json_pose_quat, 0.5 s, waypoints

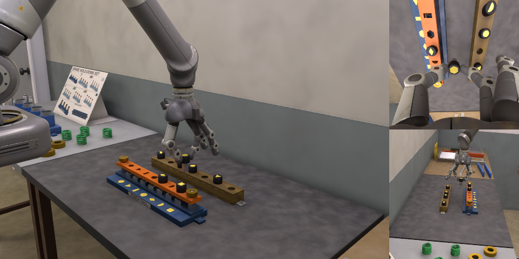R 525 -151 995, 2 0 -100, 99 -10 2, 23, tips 0 -25 175, 30 101 174, 0 22 178, -30 94 176. Camera -182 -915 1382, 67 69 -29, 71 -70 0
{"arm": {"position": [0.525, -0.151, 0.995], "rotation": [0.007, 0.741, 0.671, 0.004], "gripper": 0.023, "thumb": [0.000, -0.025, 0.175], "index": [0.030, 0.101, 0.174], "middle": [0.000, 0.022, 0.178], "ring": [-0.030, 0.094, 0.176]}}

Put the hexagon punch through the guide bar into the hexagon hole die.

{"arm": {"position": [0.464, -0.078, 0.988], "rotation": [0.004, 0.773, 0.634, 0.002], "gripper": 0.009, "thumb": [0.000, -0.012, 0.171], "index": [0.030, 0.098, 0.175], "middle": [0.000, 0.003, 0.170]}}
